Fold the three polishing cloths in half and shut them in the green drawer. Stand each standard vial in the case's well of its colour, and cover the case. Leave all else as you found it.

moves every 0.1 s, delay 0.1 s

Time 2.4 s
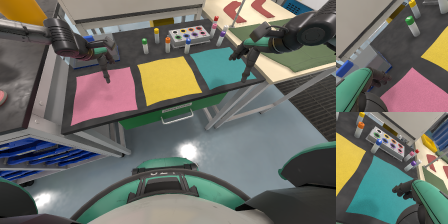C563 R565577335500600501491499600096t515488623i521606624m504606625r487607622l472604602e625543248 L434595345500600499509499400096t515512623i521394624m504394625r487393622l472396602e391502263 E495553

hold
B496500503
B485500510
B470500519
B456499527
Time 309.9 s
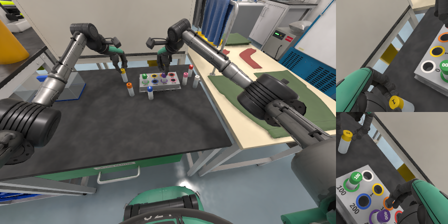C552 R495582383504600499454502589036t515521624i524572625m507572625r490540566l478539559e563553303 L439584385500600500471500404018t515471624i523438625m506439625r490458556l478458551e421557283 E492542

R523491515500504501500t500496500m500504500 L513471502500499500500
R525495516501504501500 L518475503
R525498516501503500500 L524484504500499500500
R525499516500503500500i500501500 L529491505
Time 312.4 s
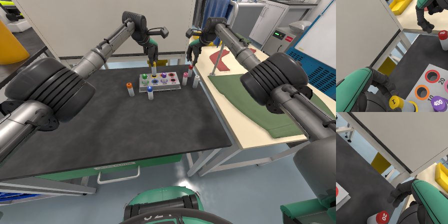C552 R535585409500600500469500595040t515520624i524575625m507574625r490540566l478539559e561545305 L480581393500600501476501403017t515471624i523438625m506439625r490457556l478458551e446542289 E492542

R501505500t500506499i500497500m500497499r500500499l501500499 L499505500
R500505500t500501500m500499500r500500501l501500500 L500505500e499499500
R500505499t500503500i500498500m500498500r500500499 L500505500e498498500
R500505499t500498500m500501500r500500501 L499505500e498499500
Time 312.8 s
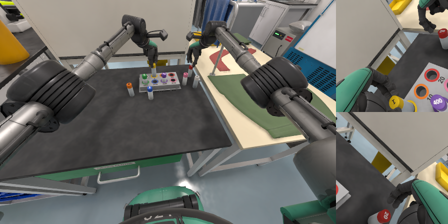C552 R535587409500600501469499595035t515523624i524573625m507573625r490540566l479539559e561546304 L480583393501600501476501403017t515471624i523438625m506439625r490457556l478458551e446542289 E492542

R500506500t500498500 L500505500e498501500
R499505500m500501500 L500505500e499500500
R500506499 L500505500e499501500
R500504500 L500504499e499500500
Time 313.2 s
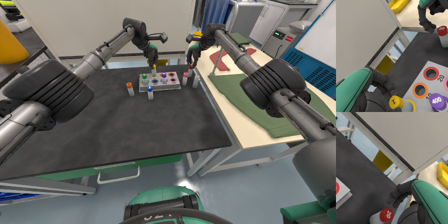C552 R535590409500600501469499595037t515521624i524573625m507573625r490540566l479539559e561547304 L479586393501600501476501403017t515471624i523438625m506439625r490457556l478458551e445542289 E492542

R500506499 L500505499e499501500
R499503500 L501504499e499500500
L500506499e499501500
R500499500 L500505500e499500500
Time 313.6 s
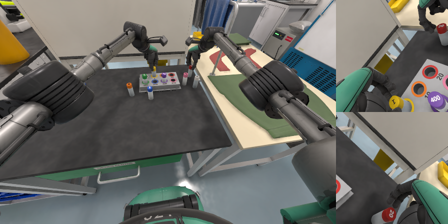C552 R535592410500600500469499595038t515521624i524573625m507573625r490540566l479539559e560547304 L480588393501600501476501403017t515471624i523438625m506439625r490457556l478458551e445543289 E492542

L499505500
L500504500
L500505500
hold
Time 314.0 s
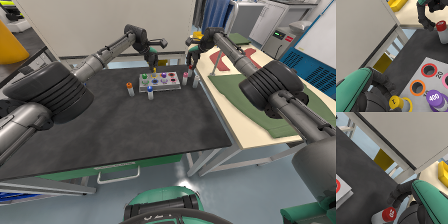C552 R535592409500600501469499595038t515521624i524573625m507573625r490540566l479539559e561548304 L479590393501600502476502403017t515471624i523438625m506439625r490457556l478458551e445543289 E492542

L500499499
hold
hold
hold
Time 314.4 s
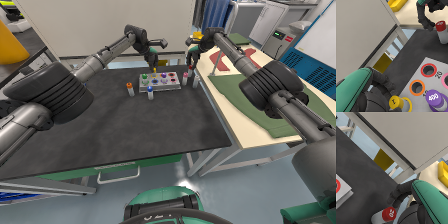C552 R535592409500600500469499595038t515521624i524573625m507573625r490540566l479539559e561548304 L480590393501600501476501403017t515471624i523438625m506439625r490457556l478458551e445543289 E492542

hold
hold
Rt500503500i500496500m500496500 Lt501493498i500504499m500503499
Rt500504500m500495500 Lt500499500i500501500m500501500
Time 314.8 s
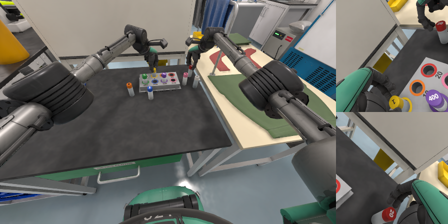C552 R535592409500600501469499595034t515522624i524571625m507571625r490540566l479539559e561548304 L479590393501600501476501403018t515471624i524438625m506439625r490457556l478458551e445543289 E492542

Ri500496500 Lt500501500i500499500m500499500
Rt500503500i500496500m500495500 Lt500501500i500498500m500498500
Rt500503500i500496500m500495500 Lt500502500i500498500m500498500
Ri500496500m500495500 Lt500502500i500497500m500497500
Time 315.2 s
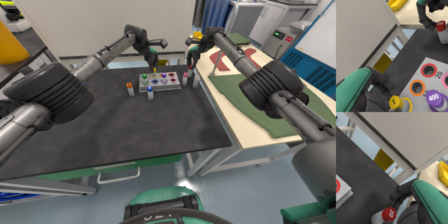C552 R535592409500600501469499595026t515525624i524566625m507566625r490540566l479539559e561548304 L479590393501600501476501403022t515473624i524436625m506437625r490457556l478458551e445543289 E492542

Rt500503500i500496500m500495500 Lt500507500i500493500m500492500r500501502l500501502
Rt500503500i500496500m500495500 Lt500505500i500493500m500492500r500501503l500501503
Ri500496500m500498500 Lr500502507l501502506
Rt500498500i500496500m500501499 Lr500501506l500501504
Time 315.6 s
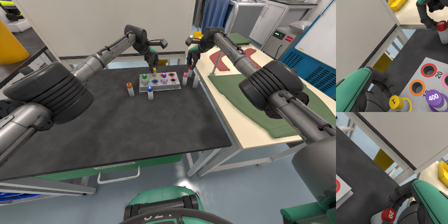C552 R535592409500600501469499595020t515527624i524562625m507562626r490540566l479539559e561548304 L479590393501600501476501403034t515478624i524429625m506429625r490459559l478460554e445543289 E492542

Ri500495500 Li500499500l500500503
Rt500502500i500499500m500498500 Lr500500502l500500502
Rt501509498i499499499m500495499r500500498l500500499 Lr500500502
Rt501511498r500500497l500500497 Lr500500502
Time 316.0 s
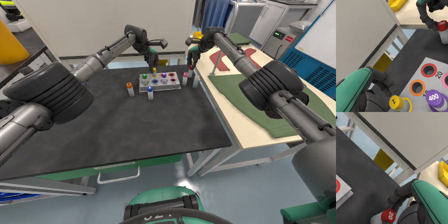C552 R535592409500600501469499595020t515526624i524560625m507562625r490540566l479539559e561548304 L479590393501600501476501403036t515479624i524428625m506428625r490459564l478460558e445543289 E492542

Rt501508499 Lr500500502l501500501
Ri500497499r500500497
Rt500508498i500496499m499495498r500500497l501500498
Rl501501498 Ll500501501
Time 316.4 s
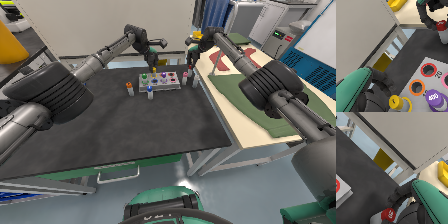C552 R535592409500600500469499595018t516528624i524561625m507562625r490540562l479539556e561548304 L479590393501600501476501403036t515479624i524428625m506428625r490459566l479460559e445543289 E492542

Rr500500497l501501498
Rr500500497l500500498
hold
Rt500509498i499496499r500501497l500500498
Rm500494498l500501498
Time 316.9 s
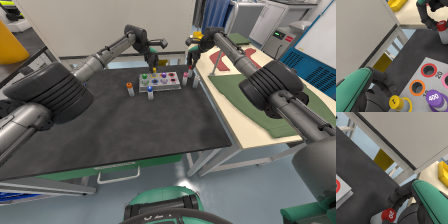C552 R535592409500600500469499595018t515528624i524560625m506562625r490540559l479540553e561548304 L479590393501600501476501403036t515479624i524428625m506428625r490460566l478461559e445543289 E492542

hold
Rt501510498r500501499l500501499
R500498500l500501499 L500498500
R500494500r499501499 L500494500
R500488500t500511497r499501499 L500488500
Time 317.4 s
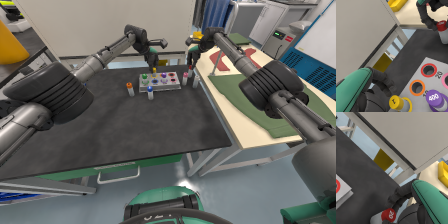C552 R535591409500600500469499595018t515528624i524560625m506561625r490541557l478542551e561547304 L479589393501600501476501403036t515479624i524428625m506428625r490460566l478461559e445543289 E492542

R500482499i499495498r499502499 L500483499e496490500
R499477499 L497481496501501500500e485491501
R497474499m500493497 L492481491
R495473498500499500500t501512497 L487485486501501500500t500504500i500496500m500495500
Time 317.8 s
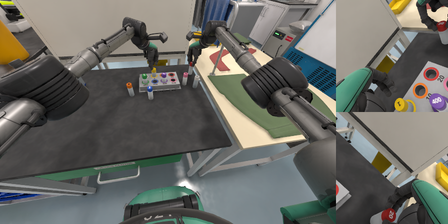C552 R534583409499600501469499595018t515528624i524560625m506561625r490543556l478542551e561544305 L478582392501600502475502403036t515479624i524428625m506428625r490460566l478461559e438540289 E492542

R492473497 L483491482501501500500
R489475496500499500500 L482496480501501499500
R483481493501498500500 L482498479501501499500m500499500
R478487491501498500500 L482498480501501499500
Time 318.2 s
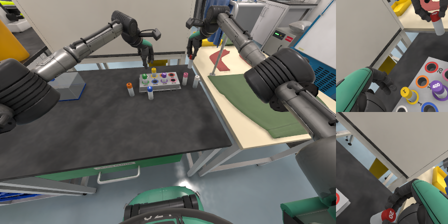C552 R531574408499600501468499595018t515528624i524560625m507561625r490543556l478542551e561541305 L472580385501600504474504403043t515482624i524424625m506423625r490460566l478461559e422543286 E492542

R476493490500498500500 L482498480501502500500
R475496490500498500500 L482499480501502500500
R474498490500497500500 L482499480
R474499490 L482500480501500499500
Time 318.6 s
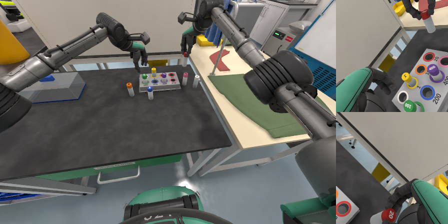C552 R520571403500600502464498593018t515528624i524560625m507561625r490543556l478542551e561543305 L464579375501600506472506404044t515483624i524424625m506423625r490460566l478461559e409545280 E492542

R474500490501498500500 L482501480501501500500
R475502490 L482502480
R476504491500498500500 L483503480500501500500e477500483
R479509492500498500500 L484505482
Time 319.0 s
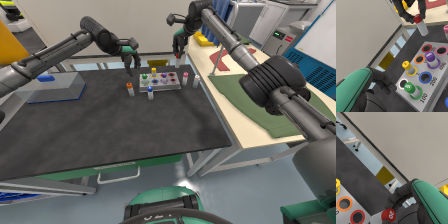C552 R510571400500600503462498593018t515528624i524560625m507561625r490543556l478542551e559546305 L457580368501600507471508404044t515483624i524424625m506423625r490460566l478461559e399546273 E492542

R485514494e500507499 L485508485501501499500
R492517496e502507498 L489510488
R498515498 L493510492
R499510499 L497508495
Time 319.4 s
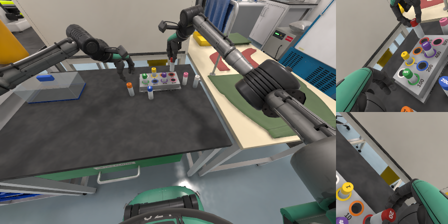C552 R505578398500600503461498592018t515528624i524560625m507561625r490543556l478542551e559549304 L452584362503600509471509405044t515483624i524424625m506423625r490460566l478461559e393548267 E492542

L499505498
hold
hold
hold
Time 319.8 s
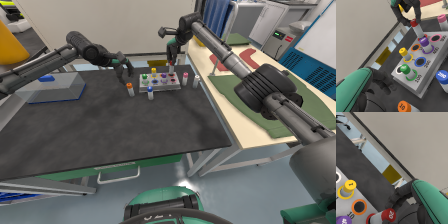C552 R505579398500600503461498592018t515528624i524560625m507561625r490543556l478542551e559549304 L451585362503600508471509405044t515483624i524424625m506423625r490460566l478461559e392548266 E492542

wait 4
R500500500 L500500499t500497500i500503500m500504500
R500502500500500499500 L500503499t501496500i500502500m500502500
R500504500500500498500 L499505498t500497500i500503500m500502500
R500505500 L499506498t500497500m500501500
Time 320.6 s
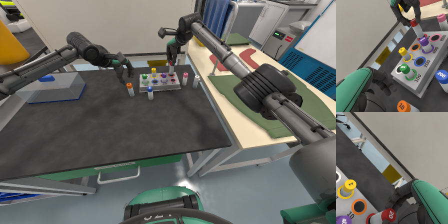C552 R505580398501600502461498592018t515528624i524560625m507561625r490543556l478542551e558549304 L451587361503600508471509405038t515480624i524426625m506426625r490460566l478461559e392549266 E492542

R500505499 L500505498t500501500i500501500m501500500
R500505499 L500505499t500496500i500502500m500502500
R501505500 L500505500t500501500i500500501m500501500
R500505500 L500506500i500499500
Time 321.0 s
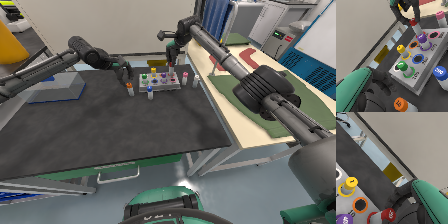C552 R505583398501600502461498592018t515528624i524560625m507561625r490543556l478542551e558550304 L451589361503600508471509405035t515478624i524428626m506427625r490460566l478461559e392550266 E492542

R500505500 L500506500i500499500
R500505499 L500506500
R500505499 L500505500
R500505499 L501505499
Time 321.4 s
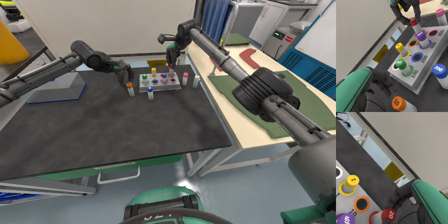C552 R505585398501600503461498592018t515528624i524560625m507561625r490543556l478542551e558552304 L451592361503600508471509405037t515480624i524427626m506427625r490460566l478461559e392551266 E492542

R500505500 L500505499
R500505500
R500505500 L500501500
R500505499
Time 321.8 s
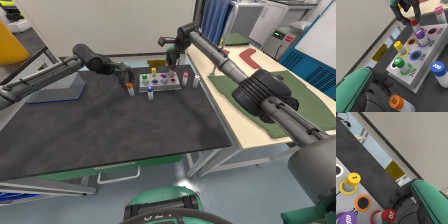C552 R505588398502600502461498592018t515528624i524560625m507561625r490543556l478542551e558553303 L451593361503600508471509405037t515480624i524427626m506427625r490460566l478461559e392551265 E492542

R500505499
R500505500
R500505500
Ri499497499
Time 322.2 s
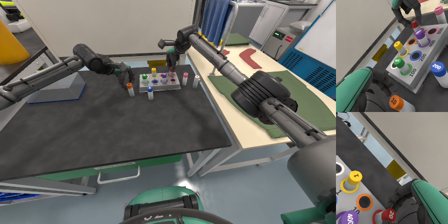C552 R505589398501600503461498592017t515528624i524560625m507561625r490543556l478542551e558554304 L451593361503600508471509405037t515480624i524427626m506427625r490460566l478461559e392552266 E492542

R500499500
hold
hold
hold
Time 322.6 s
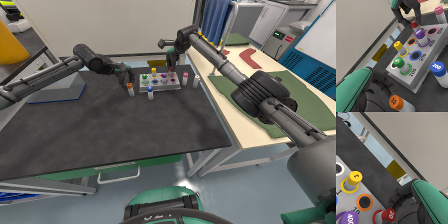C552 R505589398501600502461498592018t515528624i523560625m507561625r490543556l478542551e558553303 L451593361503600508471509405037t515480624i524427626m506427625r490460566l478461559e392551265 E492542

hold
hold
R501500500t500507498i500498499m500496498 Lt500496500i500506500m500504500
Rt500501500i500499500m500499500
Rt500499500i500501500m500501500 Lt500496500i500506500m500504500
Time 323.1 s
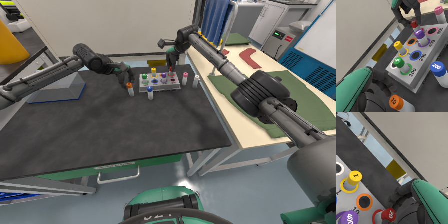C552 R505589398501600503461498592019t515528624i524561625m507562625r490543556l478542551e558553303 L451593361503600508471509405031t515477624i524431626m506430625r490460566l478461559e392551265 E492542

Rt500498500i500502500m500502500 Lt500496500i500506500m500504500
Rt500498500i500503500m500502500 Li500506500m500504500
Rt500498500i500503500m500503500 Lt500497500i500506499m500504500
Rt500494500i500509500m500509500r500499502l500499501 Lt500496500i500506499m500504500
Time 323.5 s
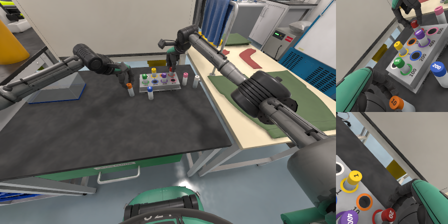C552 R505589398502600502461498592024t515525624i524564625m507564625r490543556l478542551e558553303 L451593361503600508471509405022t515474624i524438626m506435625r490460566l478461559e392551265 E492542

Rt500496500r500498506l501498505 Lt500501500i500501500m500504500
Rr500499504l500499504 Lm500505500
Rr501497504l501498504 Lm500505500
Rr501498504l501498503 Lm500505500
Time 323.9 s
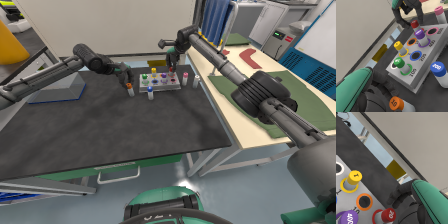C552 R505589398501600502461498592036t515521624i524571625m507572625r490541561l478540555e558553303 L451593361503600508471509405021t515475624i524439626m506440625r490460566l478461559e392551265 E492542

Ri500501500l501499503 Lt500494499i499503499m500500499
Rr500500502 Lt501491499i499504499m500500499r500500497l501499498
Rr499500502l500500501
Rl500500501 Lm500502499r500500497l501500497
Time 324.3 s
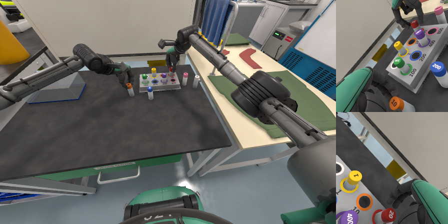C552 R505589398501600502461498592036t515521624i524572625m507572625r490539565l479539558e558553303 L451593361503600508471509405019t515473624i524439626m506439625r490460563l479460558e392551265 E492542

Rr500501501l500500501 Lt500493498i499505498m500504498r500500497l500500498
Rr500501501 Lt500492498r500500497l500500498
Lt500491498i499507498m500505498r500500497l500500498
Lt501490498i500506499r500500497l501499498
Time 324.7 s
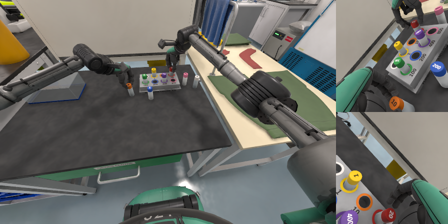C552 R505589398501600502461498592036t515521624i524572625m507572625r490540566l479539559e558553303 L451593361503600508471509405018t514473624i523440625m507440625r490460560l479460555e392551265 E492542

Ll500499498
Lr500499497l500499498
hold
Ll500499498
Lm499504499r499499499
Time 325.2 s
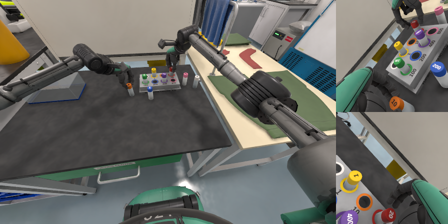C552 R505589398501600502461498592036t515521624i524572625m507572625r490540566l479539559e558553303 L451593361503600508471509405018t515473624i524440626m507440625r490459557l478459552e392551265 E492542

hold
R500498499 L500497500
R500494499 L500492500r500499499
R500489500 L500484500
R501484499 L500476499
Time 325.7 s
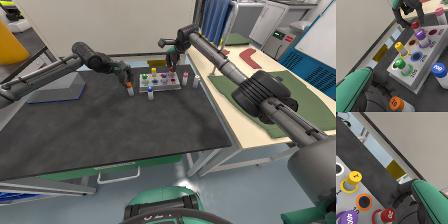C552 R505586398501600503461498592036t515521624i524572625m507572625r490540566l479539559e558553303 L451589361503600508471509405017t515472624i525440626m506440625r490458556l478458551e392550266 E492542

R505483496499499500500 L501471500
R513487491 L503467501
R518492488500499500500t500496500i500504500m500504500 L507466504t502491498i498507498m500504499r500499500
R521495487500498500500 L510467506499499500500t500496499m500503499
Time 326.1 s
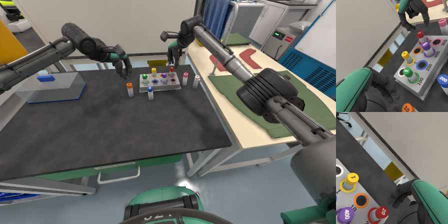C552 R509582395502600502460499592037t515521624i524573625m507573625r490540566l479539559e564553303 L452577362503600509471509405004t516464622i523445624m506444624r490457556l478458551e393546268 E492542

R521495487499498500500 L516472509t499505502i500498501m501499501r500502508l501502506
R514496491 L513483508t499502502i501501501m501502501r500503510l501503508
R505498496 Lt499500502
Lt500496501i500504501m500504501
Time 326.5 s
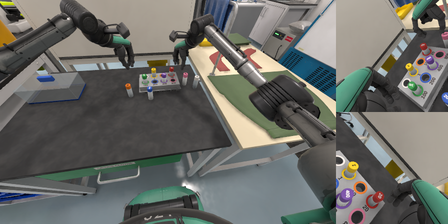C552 R515580391501600502458499591044t515518624i524576625m507576625r490540566l479539559e571554301 L457570365503600508471508405003t515465624i524447625m507446625r490460565l479461559e398543272 E492542

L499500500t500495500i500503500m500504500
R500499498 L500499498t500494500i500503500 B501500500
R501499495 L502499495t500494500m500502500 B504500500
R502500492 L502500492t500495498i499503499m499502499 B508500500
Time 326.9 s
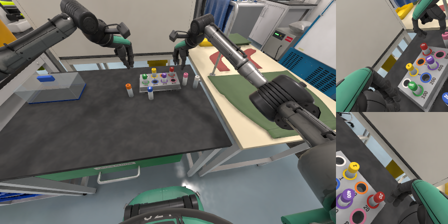C552 R515580391501600502458499591044t515518624i524576625m507576625r490540566l479539559e571555301 L457569364503600508471508405000t515460625i524449626m507449625r490460566l479461559e397543272 E492542

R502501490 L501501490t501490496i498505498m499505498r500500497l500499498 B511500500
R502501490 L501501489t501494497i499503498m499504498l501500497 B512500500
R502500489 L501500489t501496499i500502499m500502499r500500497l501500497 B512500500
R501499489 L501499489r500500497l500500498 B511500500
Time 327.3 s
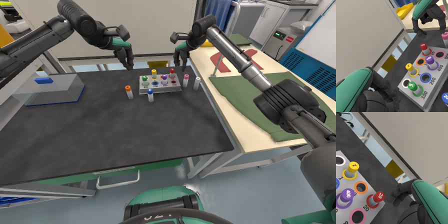C552 R516580386502600502458499591044t515518624i524576625m507576625r490540566l479539559e576557299 L458570359503600508472508404000t515459624i523450625m506450625r490460563l479461557e395544270 E492542

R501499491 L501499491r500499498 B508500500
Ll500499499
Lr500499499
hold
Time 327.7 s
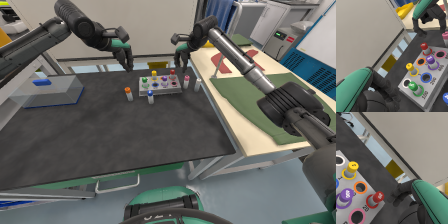C552 R516580384502600501458499591044t515518624i524576625m507576625r490540566l479539559e577557298 L458570357503600508471508405000t515459624i524450625m506450625r490459561l479460555e394544269 E492542

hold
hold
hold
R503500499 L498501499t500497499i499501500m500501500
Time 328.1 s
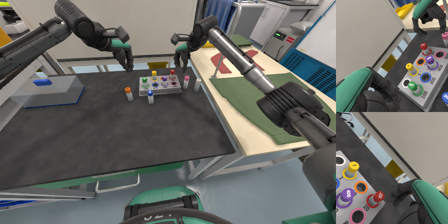C552 R516580384502600501458499591044t515518624i524576625m507576625r490540566l479539559e577557298 L458570357503600508471508405000t515459624i524450625m506450625r490459561l479460555e394544269 E492542

R507499497 L496502497499500500500t500505500i501493501m500493501r500500502l500500501
R512499495500499500500 L494504496t500517501i502481502m500481501r500501503l500500502
R515500494 L493506496498500501500t500523500i501477500m501476501r500502503
R518500494499499501500 L492508496t500519500m500481500r500501503l500500502
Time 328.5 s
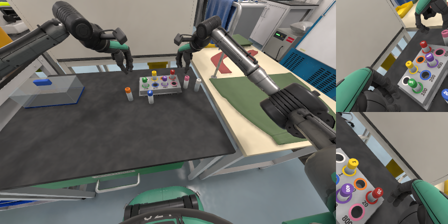C552 R520580382502600502458499591044t515518624i524576625m507576625r490540566l479539559e581558297 L456572356502600506471506404023t515472625i525434627m506434626r490460563l479460557e393545268 E492542

R519500493499499501500 L492509495498500501500i498489498m500490499l500500502
R520500492500498500500 L492510495498501501500i499495500
R520500492500498500500 L493511495497501501500r500499501
R520500493499498500500 L494512496497500501500l500501501
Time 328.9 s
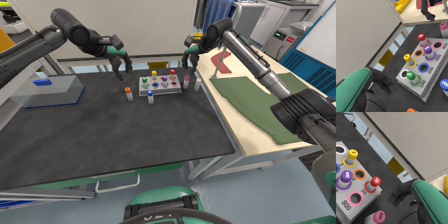C552 R528580380501600501456499590044t515518624i524576625m507576625r490540566l479539559e588559293 L452576354501600503471503404044t515482624i524424626m506424625r490460565l478460559e391546266 E492542

R520500493 L496513497497500501500
R520500493499498501500 L498514498
R519502492 L499514498
R516506493 L500512498
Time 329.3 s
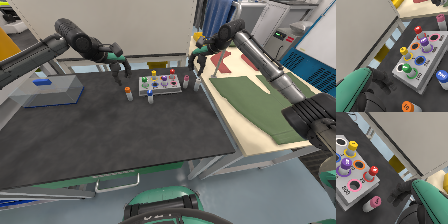C552 R538581376500600500453500588044t515518624i524576625m507576625r490540566l479539559e594559289 L451582353500600500471500404044t515483624i524424626m506424625r490460566l478461559e391548265 E492542

R512509495 L500511499
R508510497 L500509500
R505507498 L500506500
R502504498 L501503500
